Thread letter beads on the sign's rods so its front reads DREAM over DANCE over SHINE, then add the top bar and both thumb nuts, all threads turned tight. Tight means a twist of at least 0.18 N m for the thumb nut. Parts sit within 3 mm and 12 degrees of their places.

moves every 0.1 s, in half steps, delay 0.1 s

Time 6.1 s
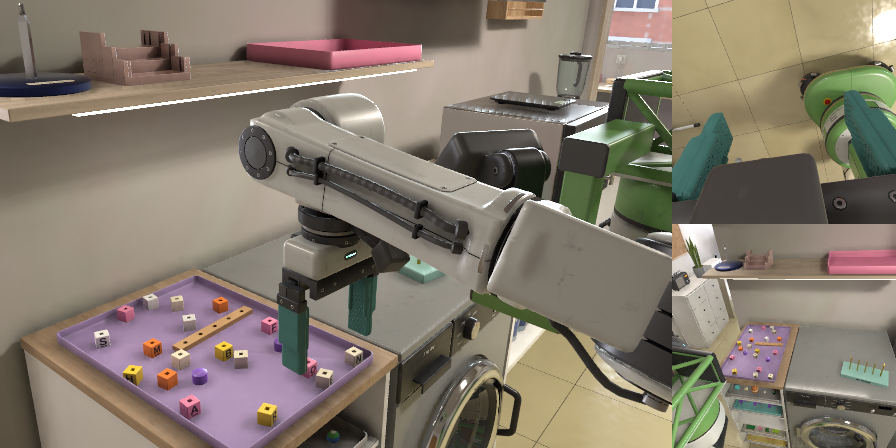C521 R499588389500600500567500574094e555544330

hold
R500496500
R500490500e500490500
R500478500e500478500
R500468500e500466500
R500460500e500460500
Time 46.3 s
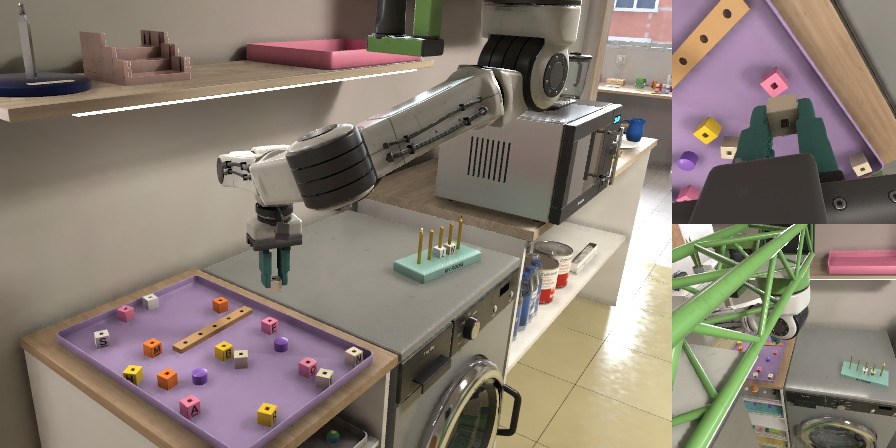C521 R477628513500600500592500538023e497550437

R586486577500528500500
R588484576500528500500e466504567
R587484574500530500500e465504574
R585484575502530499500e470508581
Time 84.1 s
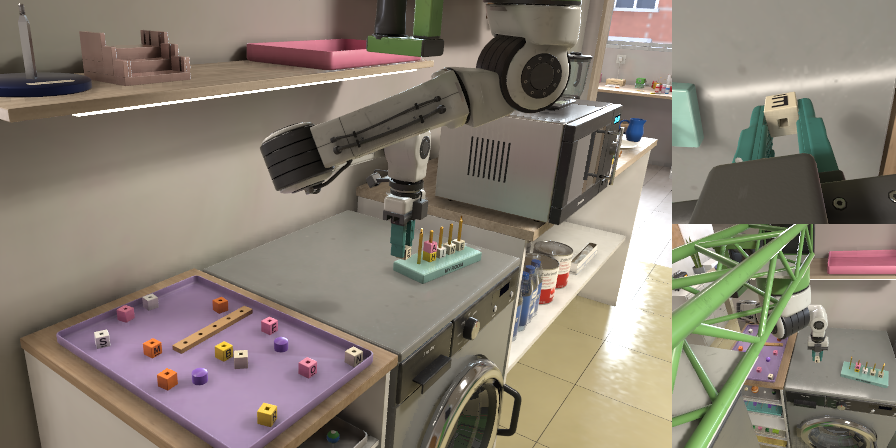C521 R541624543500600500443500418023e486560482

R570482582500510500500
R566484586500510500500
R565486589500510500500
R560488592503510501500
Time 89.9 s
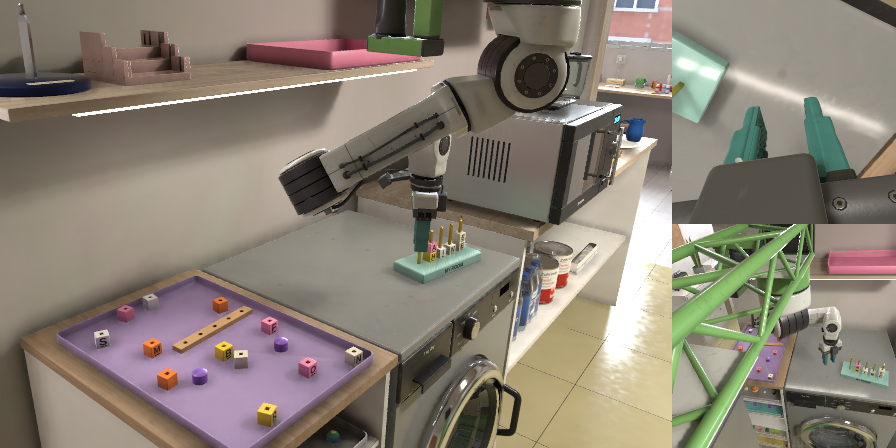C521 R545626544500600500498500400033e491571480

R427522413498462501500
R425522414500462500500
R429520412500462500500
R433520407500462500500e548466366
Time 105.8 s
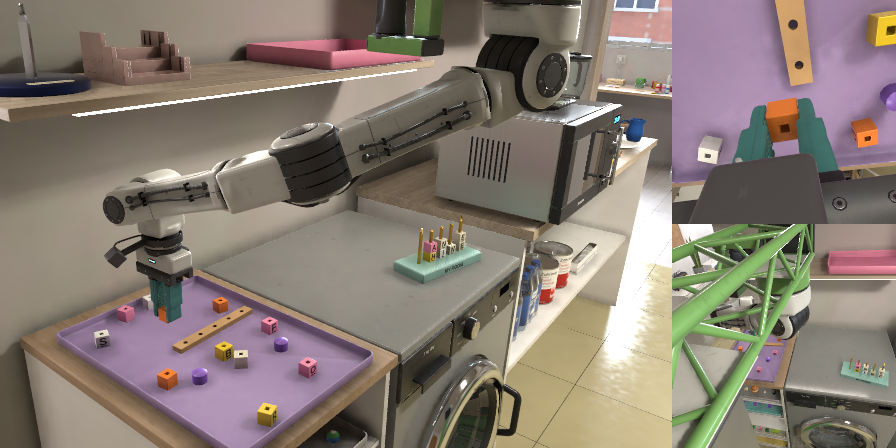C521 R430636493499600499581500442023e493551444

R591486566502504499500e505496485
R591486569499504498500e502492492
R590486567499504498500e497494502
R591486569501504497500e495498508
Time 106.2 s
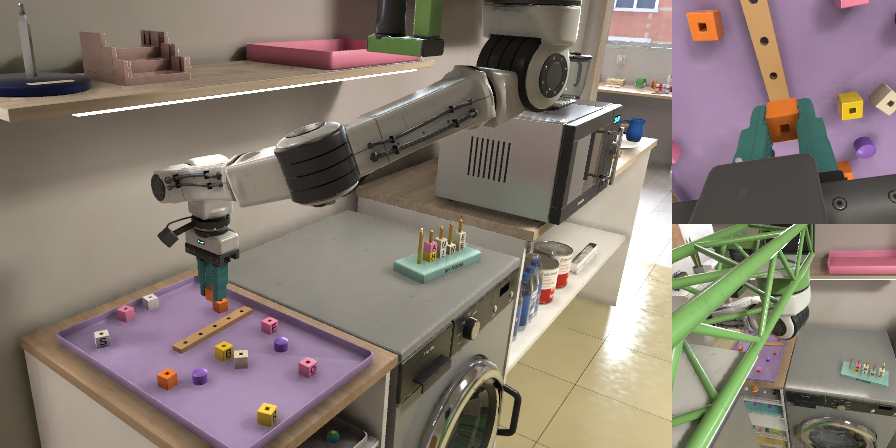C521 R449633507499600500580500440023e494550442

R590486567502504499500e492500514
R590486567500504500500
R590486567500504500500
R590486567499504498500
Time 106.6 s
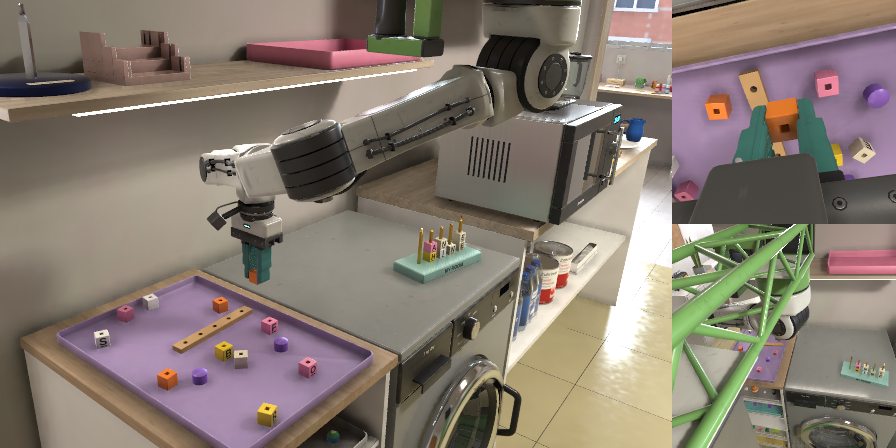C521 R468630521499600500578500437023e492551446

R589486566499504498500
R590484567500504500500e481506549
R590484567502504499500e480504556
R590486567502504499500
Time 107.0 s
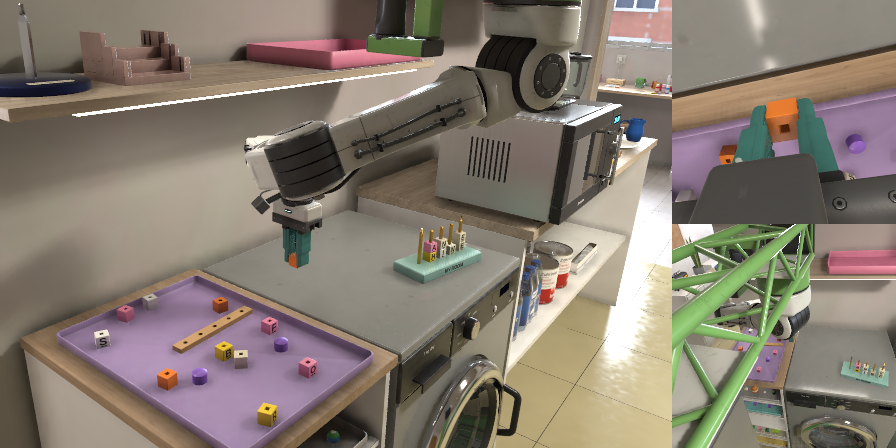C521 R487627535499600500576500435023e488552456

R590486567500504500500
R590486565500504500500
R589486566499504498500
R590486567499504498500
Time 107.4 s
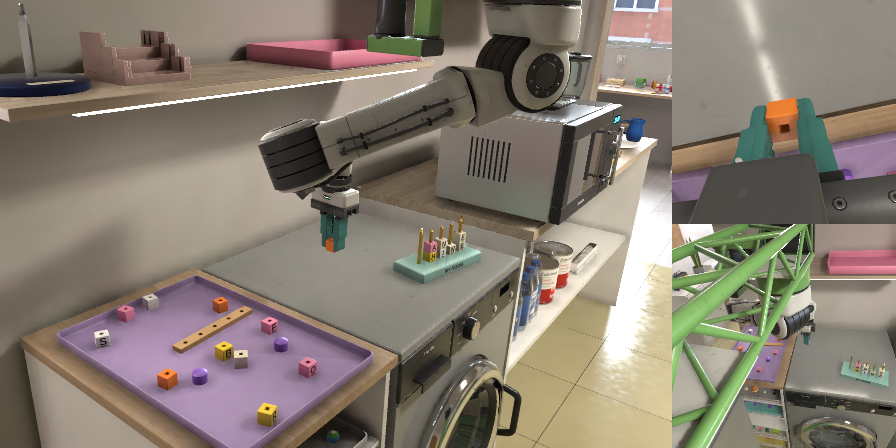C521 R505624549500600500574500433023e485556472

R590486567500504500500
R590486567502504499500e503512601
R589486566502504499500
R589486566500504500500
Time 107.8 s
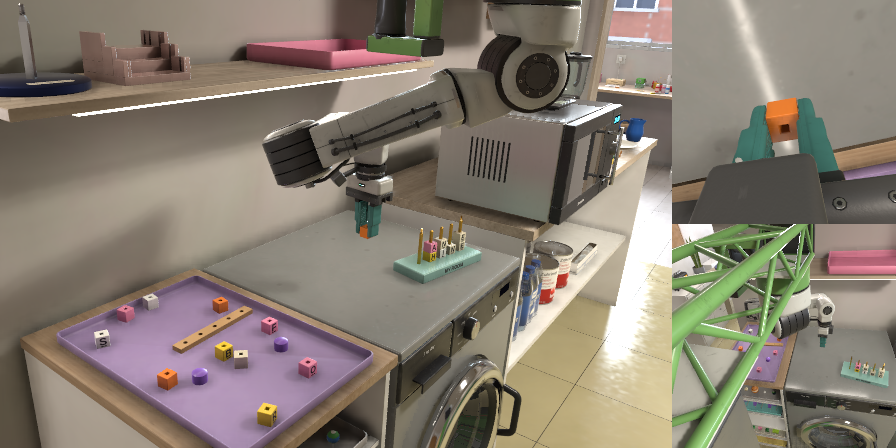C521 R524621563500600500572500431023e486559494

R591488566500504500500
R590490567500504500500
R590494567500504500500
R590498567502504499500e543502602
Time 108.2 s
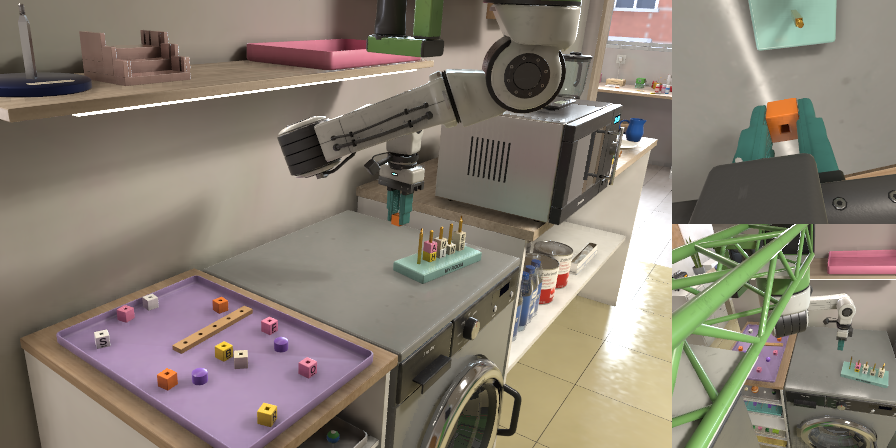C521 R543619578500600499570499429023e492562517

R590500567502504499500
R589500566503504501500
R591500566501504502500
R590498567500504500500
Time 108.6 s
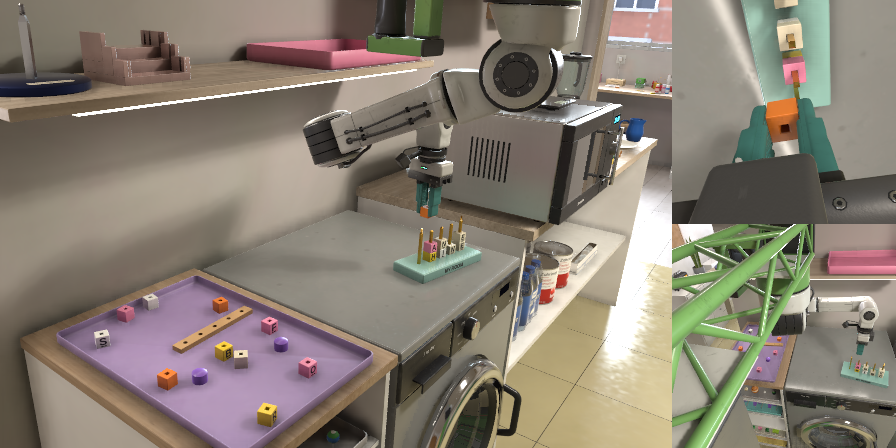C521 R562619592500600500568500427023e504562538

R585498563502504499500
R579500557502504499500e565490568
R562500544
R542498531502502499500
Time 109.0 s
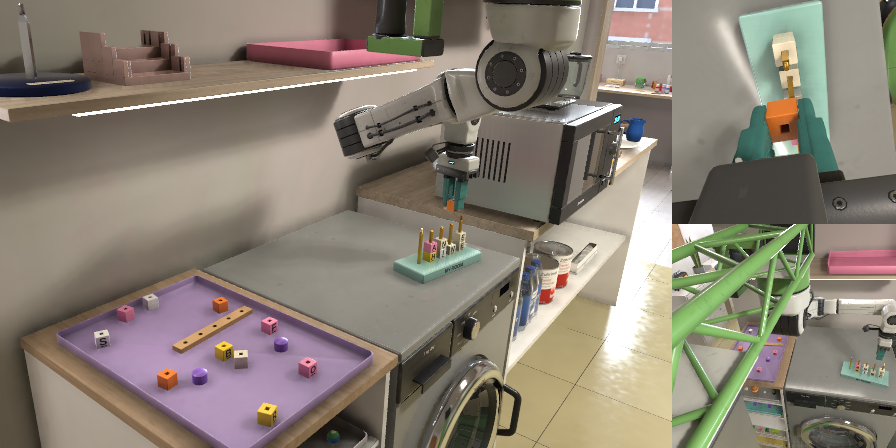C521 R580619605500600500566500425023e518561552

R518498515
hold
hold
hold
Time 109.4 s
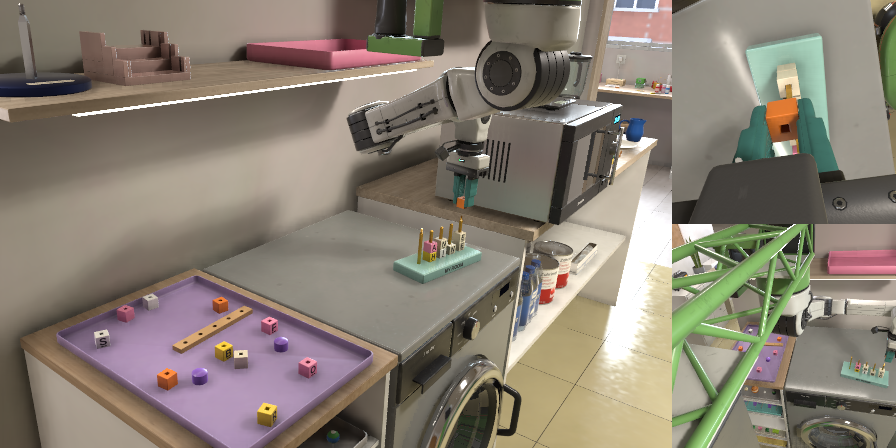C521 R583619608500600500566500425023e520560554

hold
R499506494498500501500
R496512489
R494514487498502501500
R497516490
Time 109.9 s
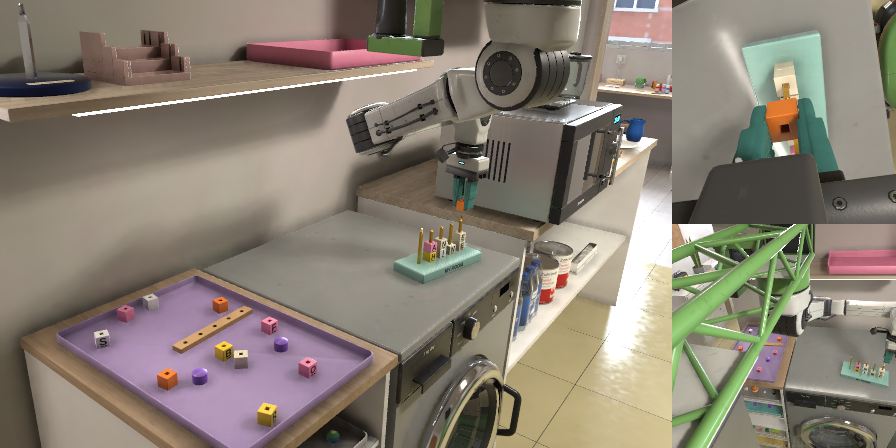C521 R583621606500600499565500424023e520562553

R500520496
R500522500
R500524500
R500524500
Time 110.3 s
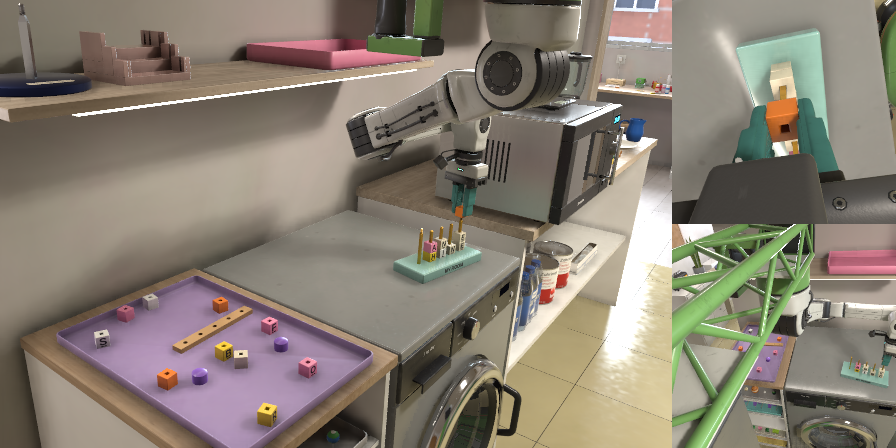C521 R582626606500600499565499424023e520564552

R500526500
R500526500
R502528499
R502526499
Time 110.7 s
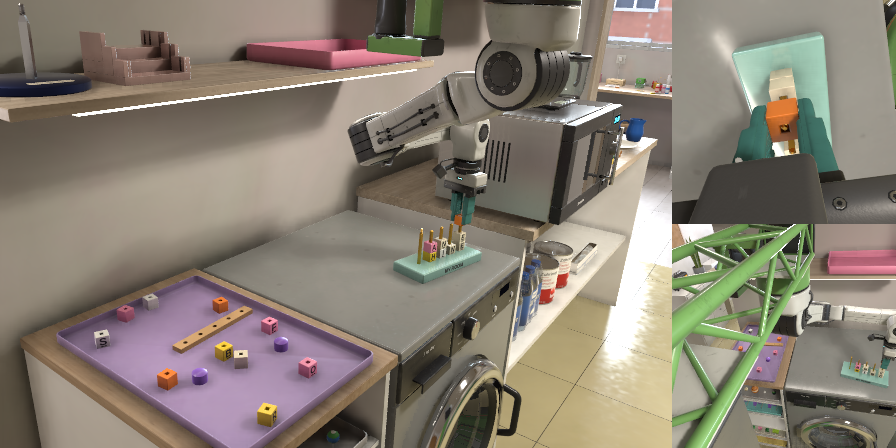C521 R582631606500600499565500424023e521567551

R500522500
R500516500500500500510
R500510500
hold
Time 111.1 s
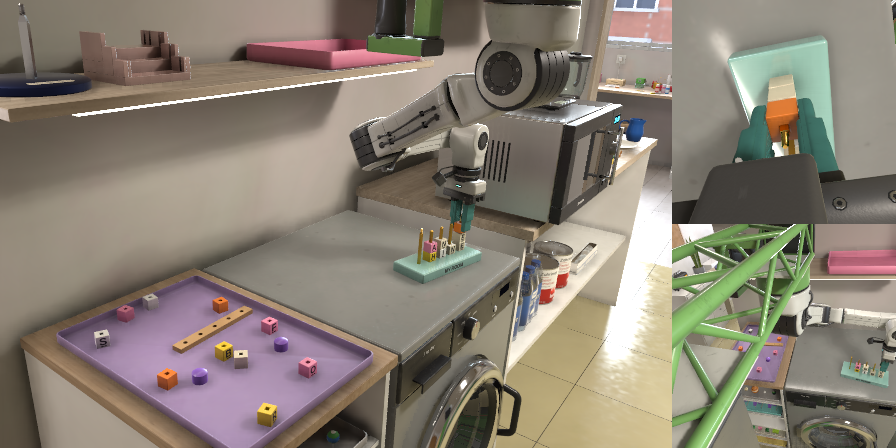C521 R583635605500600499565499424023e522569550

hold
hold
hold
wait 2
R500480500e494486506
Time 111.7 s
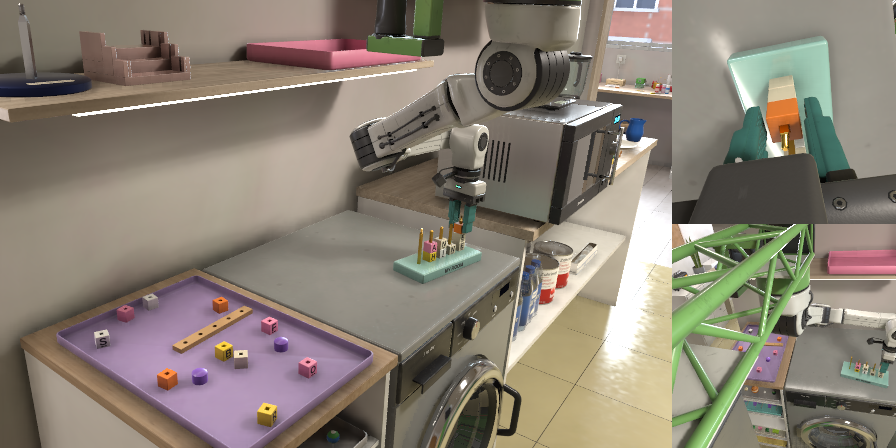C521 R583635606500600499565499424033e522569550

R499460498500500500496e488476507
R495434491500498500500
R488422479
R467442450500494500500
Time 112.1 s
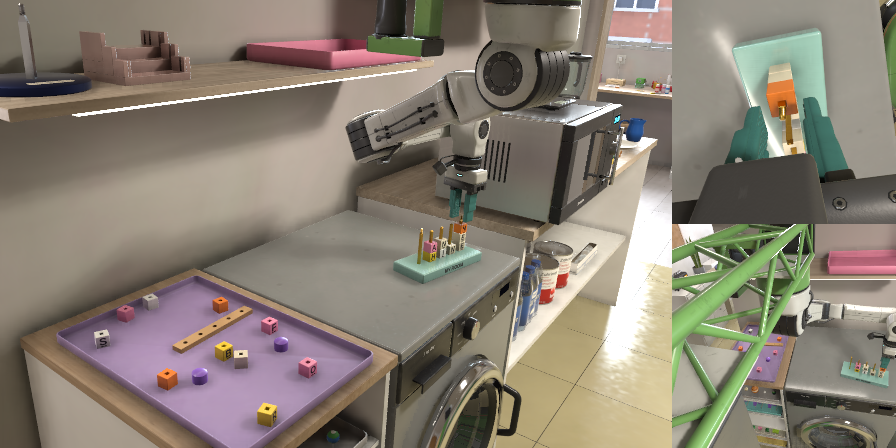C521 R581623604500600499566500425029e518563551

R450474421500492500500
R439496403500492500500e431510420
R438500402498492501500e431508413
R438502402498492501500e437508407
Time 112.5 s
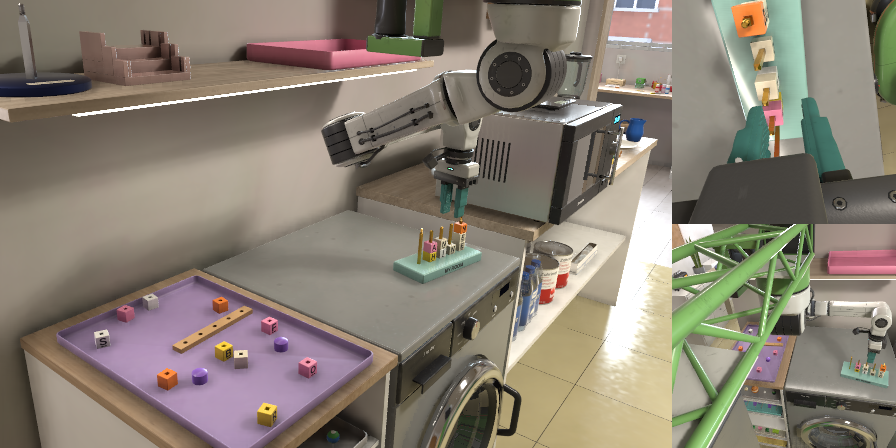C521 R570620585499600500570500429029e504564535

R440504401498492501500e442508400
R438506402499492498500e449504393
R438510402499490498500e451500384
R438512402498490501500
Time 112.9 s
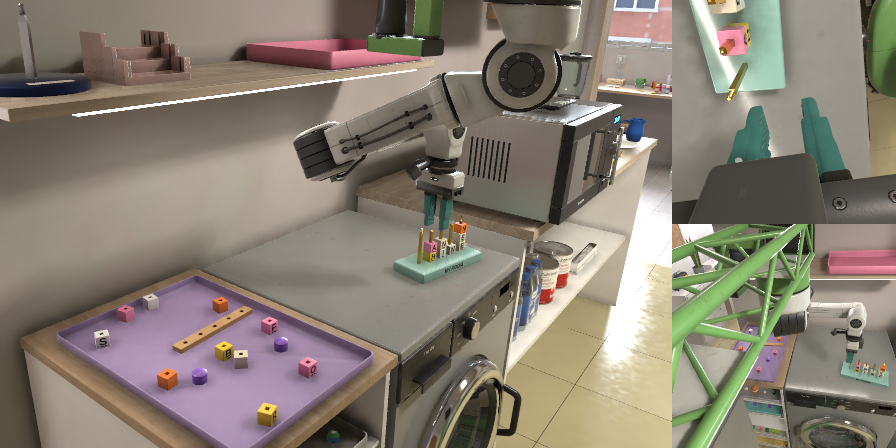C521 R557621565500600500574500433029e493565513

R438512402498492501500
R436512405498492501500
R433514407500492500500
R427514413499492498500
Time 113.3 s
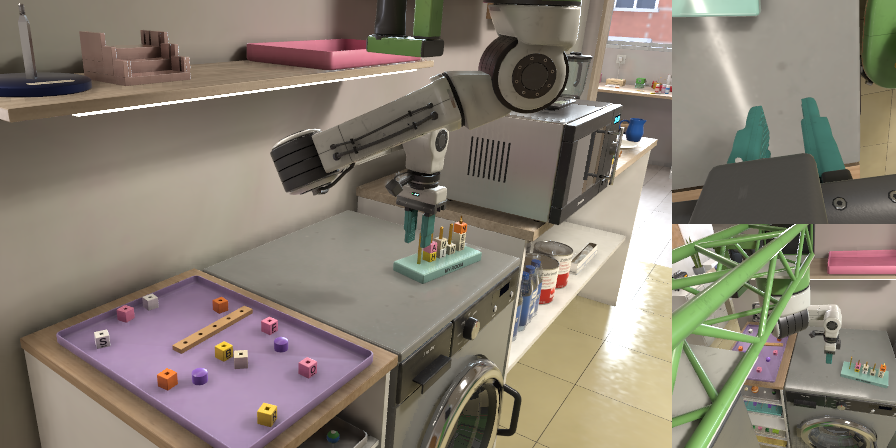C521 R543624545499600500578501438029e487562485

R423514418499490498500
R424514417498490501500
R429514412498492501500
R434514406500492500500
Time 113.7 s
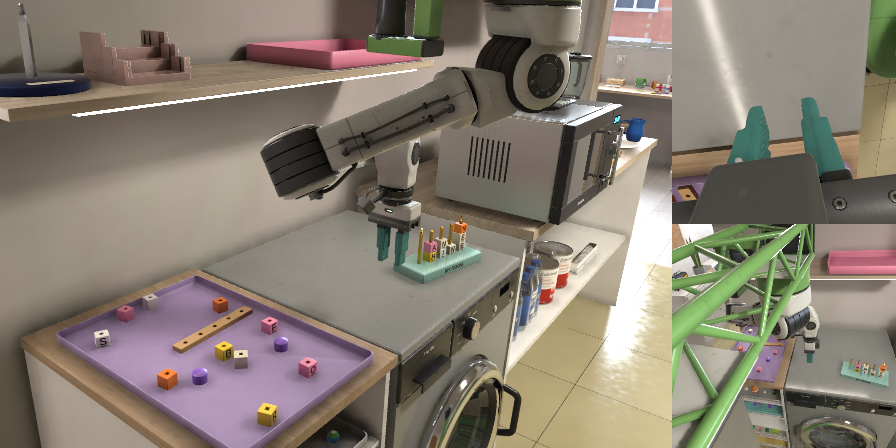C521 R527627527500600500582500443029e488553456

R441514402500492500500
R451512399500492500500
R459512396500492500500
R458514395500490500500
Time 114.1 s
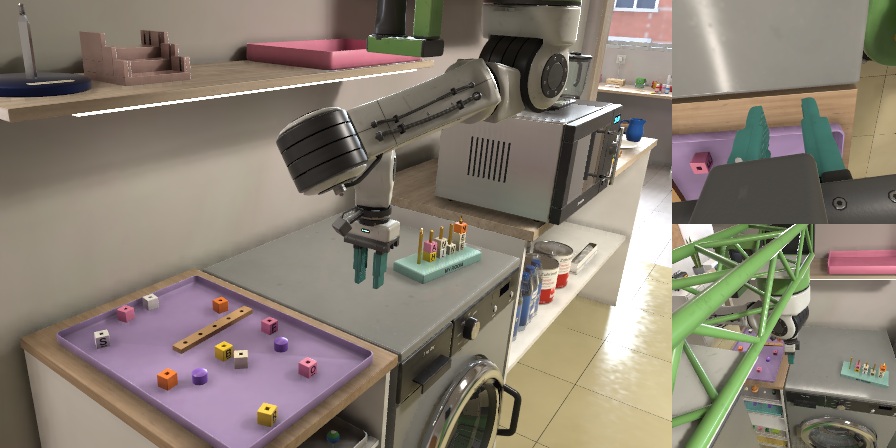C521 R516630506500600500585500448029e499542430

R454514397498490501500
R447514401500492500500
R443514401500492500500
R441514402500492500500
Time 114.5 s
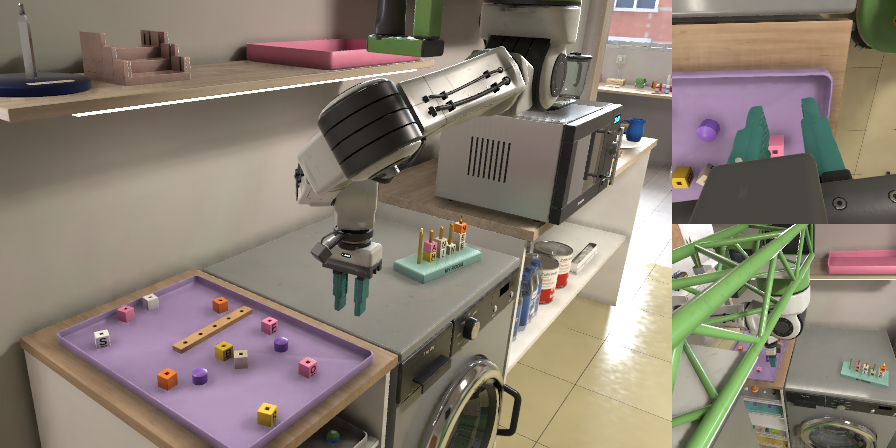C521 R506633484500600500589500454029e512531414

R441514405500492500500
R441514405500490500500
R439514403500490500500
R439514403500492500500e546502472
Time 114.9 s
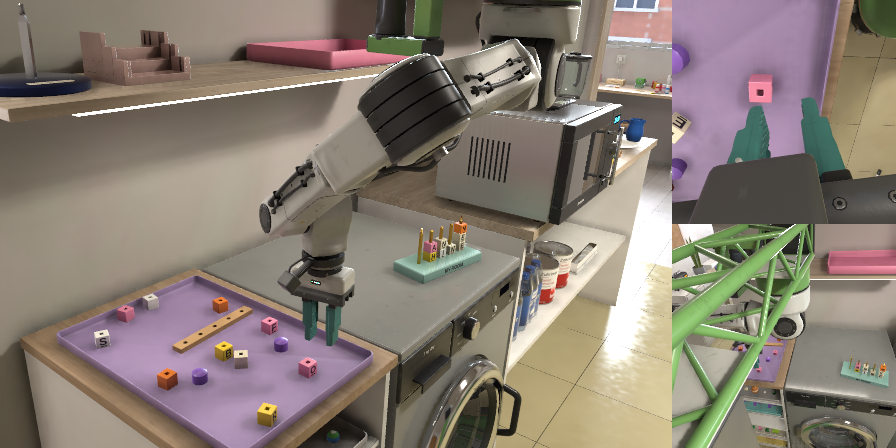C521 R493636464500600500592500460029e522526407

R441514405500492500500e547518474
R443514409500492500500e540520478
R447512415498492501500
R459508436498494501500
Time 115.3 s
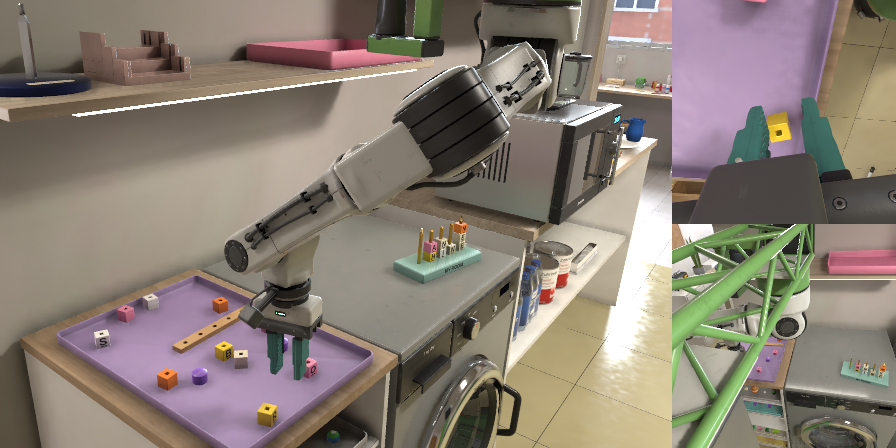C521 R481639445501600500594499465029e530529402

R472506458501496502500
R485504479
R495500491
hold
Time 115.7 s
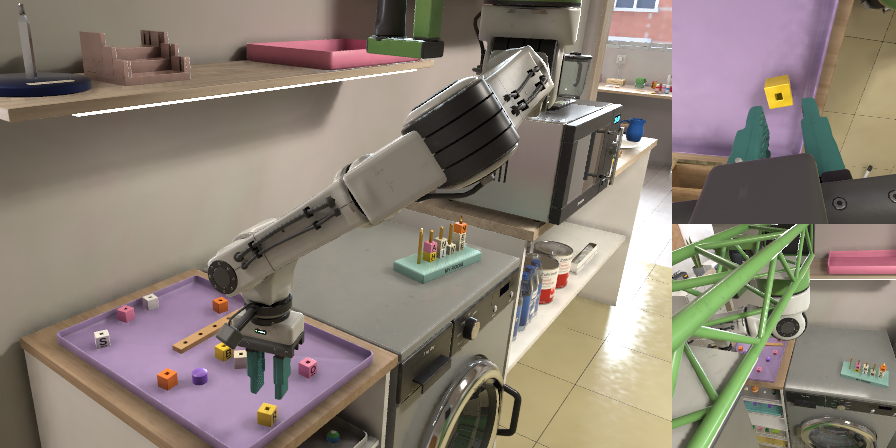C521 R477640439500600500594500467029e531531402

hold
R497514502
R495530503500498500500
R496544505e492540510
R498550504e501554509
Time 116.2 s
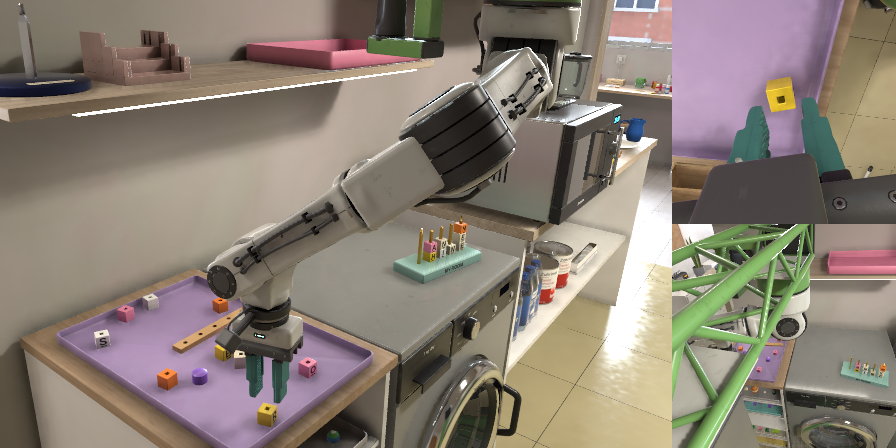C521 R476644439500600500595500468029e530536403

R499546503e507554508
R500534500e500532507
R500516500e498512504
Re497502502
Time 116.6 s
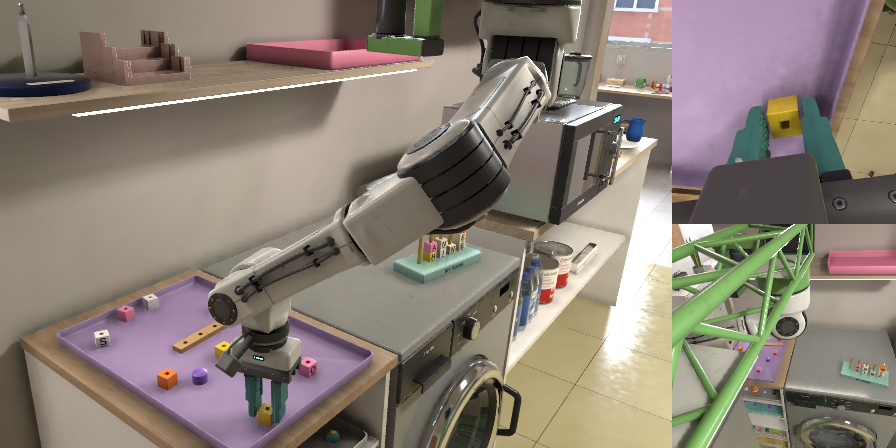C521 R476652439500600500595500468029e531543404

hold
R500498500500500500485
R500500500
hold
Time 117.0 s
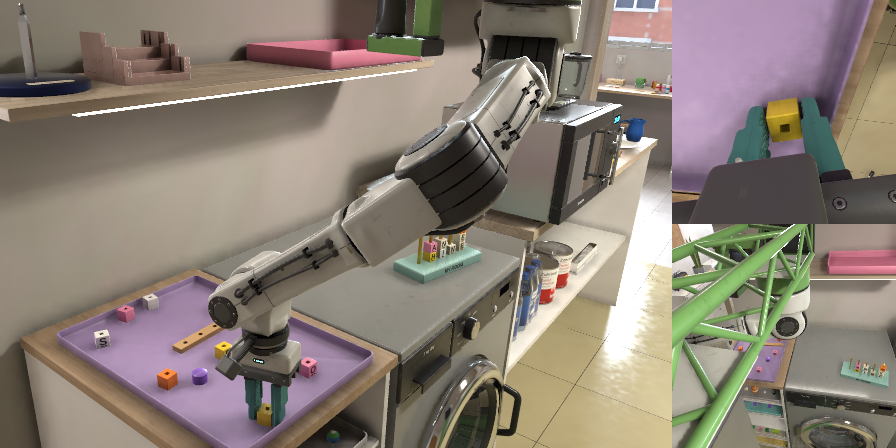C521 R476652439500600500595500468029e531543404

hold
hold
hold
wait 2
R500482500
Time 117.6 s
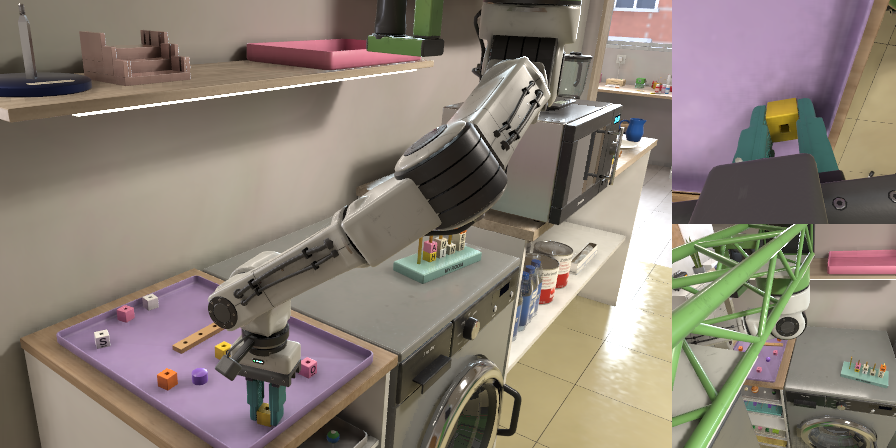C521 R476653439500600500595500468023e531543404

R501462502
R504436507
R512422521500502500500
R530436550500506500500
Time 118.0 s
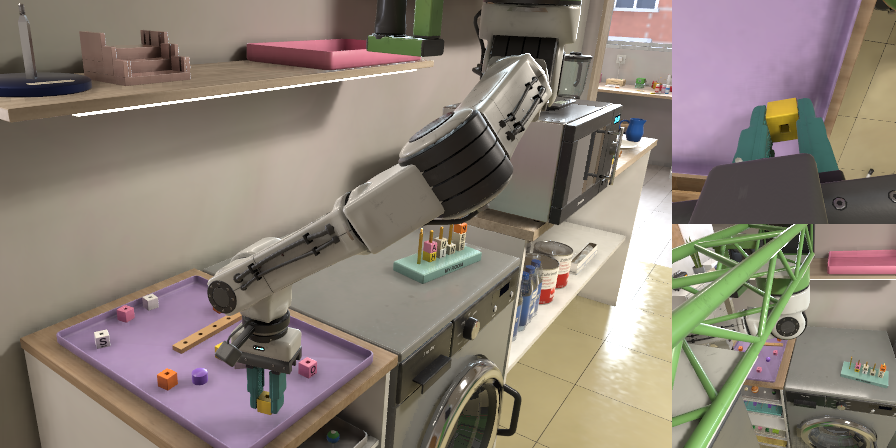C521 R477643441500600500595500468023e532535402

R547462579499508498500
R554478594499510498500
R556482597500510500500e466494518
R556484597500510500500e461500521
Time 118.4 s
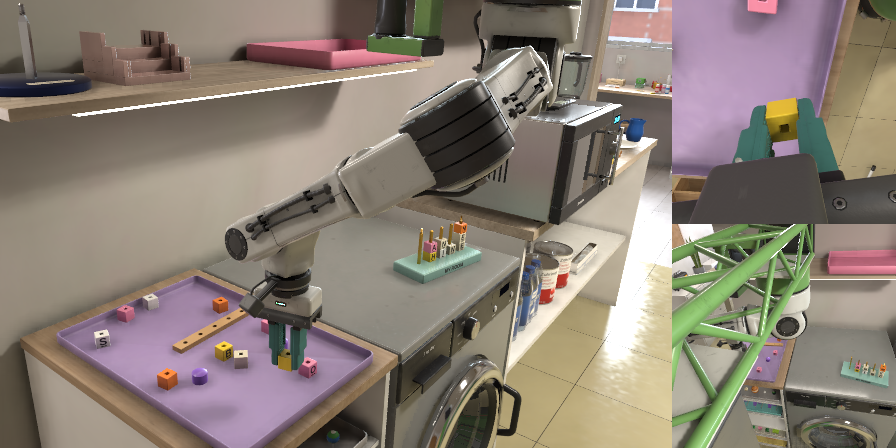C521 R486635457500600500592500462023e528531403

R556486597499510498500e454510528
R554486598502510499500e453516531
R554486598502510499500
R556484597500510500500
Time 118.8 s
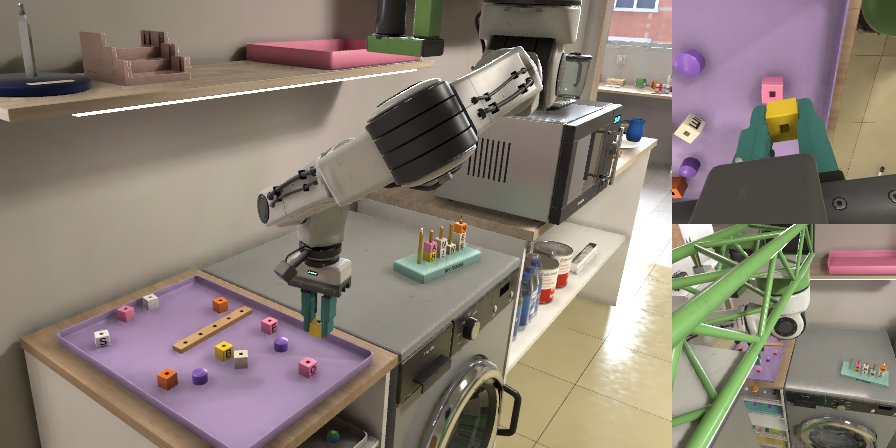C521 R498632478500600500589500455023e518534410

R554484598500510500500
R554484598499510498500
R553486599499510498500
R549486601500510500500
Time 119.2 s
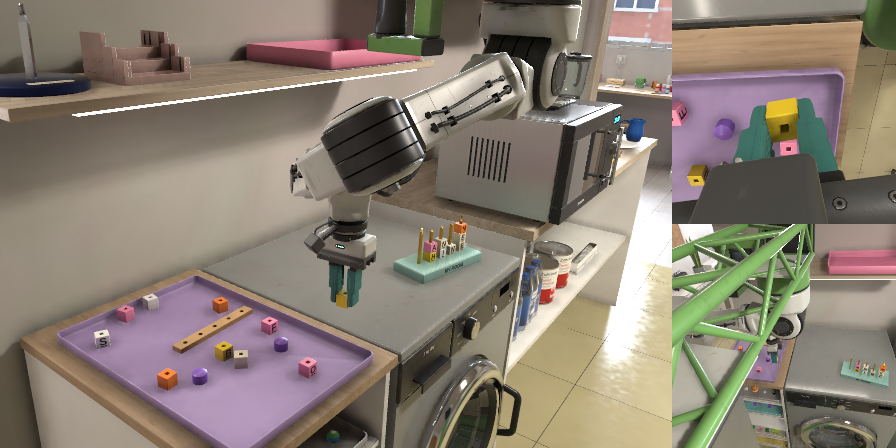C521 R509629498500600500586500449023e504542424

R549486601502510499500
R549486601502510499500
R550486598500510500500
R555484595500510500500
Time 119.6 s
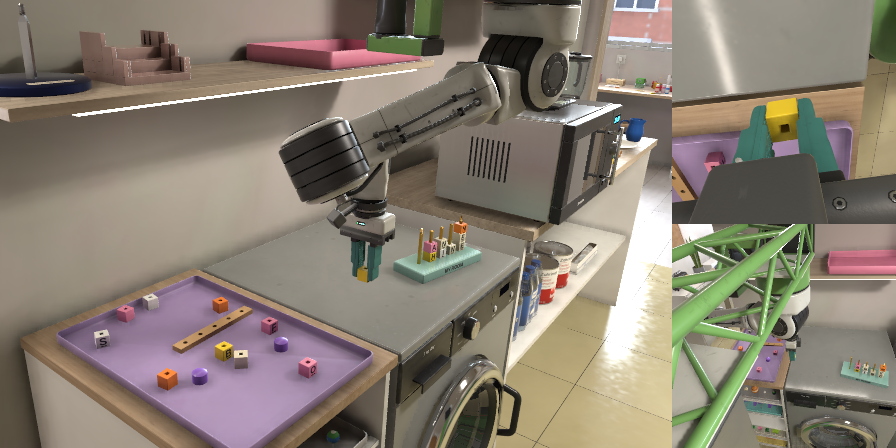C521 R519626520500600500582500443023e492552446

R562484591500510500500
R565486592501510502500
R563486593501510502500
R561486594500510500500
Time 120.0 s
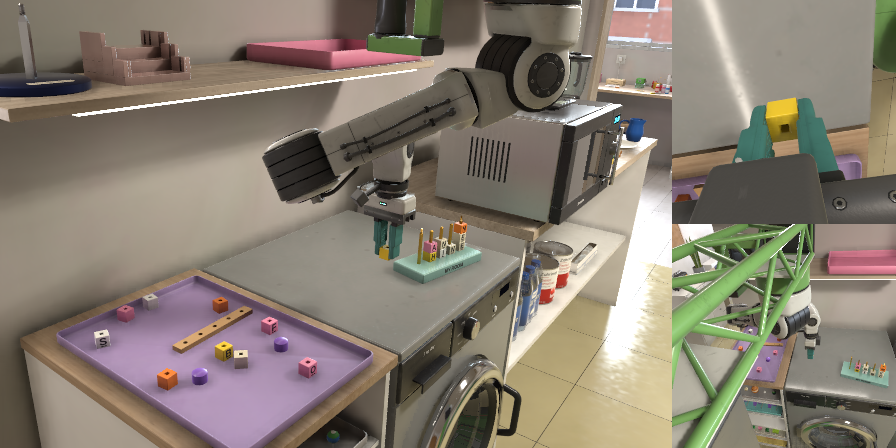C521 R532623539500600500577500437023e487560474

R559486595502510499500
R558488596502510499500
R555490595500510500500
R556492597500510500500
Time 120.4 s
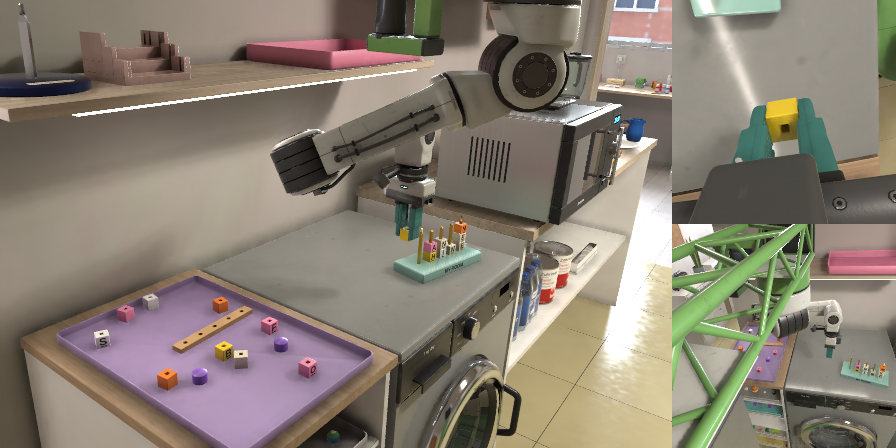C521 R544620560500600500573500431023e490565502

R556494597502510499500e533498618
R554494594503508501500
R547496586503508501500
R537498566502506499500
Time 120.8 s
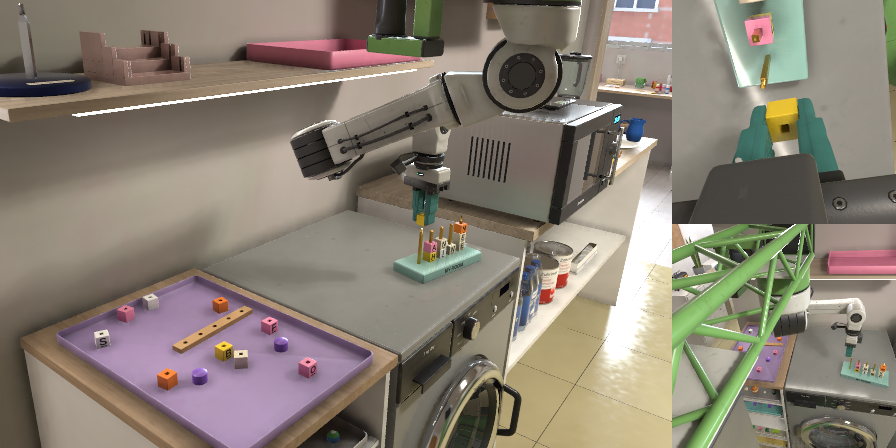C521 R556619580500600500568500427023e497564525

R524500544502504499500
R512500523
hold
hold
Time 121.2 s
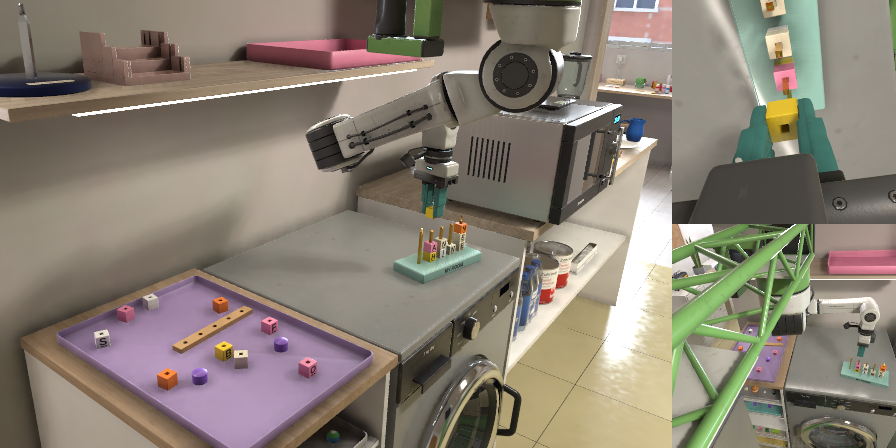C521 R561619588500600500566500425023e501564531

hold
hold
R500510496498502501500
R501522495
